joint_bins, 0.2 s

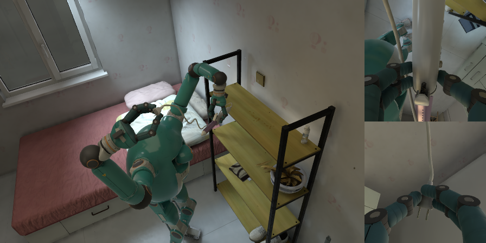R joints 123 74 8 64 85 -85 -50, 294 -393 1753, 71 60 37, -68 45 58, 6, tips 0 -14 146, 12 2 143, -12 16 147. L joints -16 143 61 97 -28 93 28, 304 170 1282, -3 -22 -98, 94 -35 5, 27, tips 0 22 145, 12 -22 146, -12 -22 146. Torso joints 484. Camera 655 -923 2219, -36 69 -63, 92 36 -13

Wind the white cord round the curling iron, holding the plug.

125 132 129 125 125 130 121 0 128 128 128 128 128 128 128 128 128 118 126 147 127 135 129 98 25 128 128 128 128 128 128 128 128 128 128
